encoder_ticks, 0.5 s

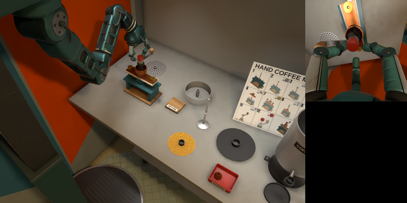R joints -22 20 104 -35 -99 -132, 504 108 1005, 2 1 -100, -77 63 -1, 37, tips 0 -30 153, 22 13 152, -22 13 152. Torso joints 790. Base. Camera -159 -611 1774, 48 45 -75, 67 -74 -2
1796,2281,3236,1654,918,548,37,0,-30,153,22,13,152,-22,13,152,790,0,0,2048

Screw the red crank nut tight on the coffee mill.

1852,2265,3252,1789,1010,339,34,0,-25,152,22,13,153,-22,12,152,790,-1,0,2045
